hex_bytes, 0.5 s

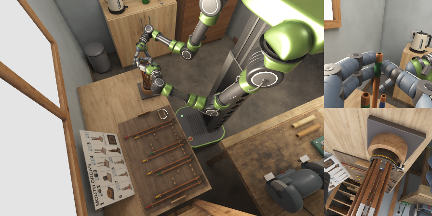R -153 974 872, 1 73 -68, 82 39 43, 126, tips 0 -75 146, 12 74 147, -12 74 147. L -143 797 740, -73 2 68, 68 -1 73, 4, tips 0 11 145, 12 -10 146, -12 -10 147. Base. Camera 1911, 0 90 45, 100 0 0

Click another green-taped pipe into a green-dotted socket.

8008008008008008000008008008008008008008008008007E17FD805800800800FFF800800800800800800800800800800800800
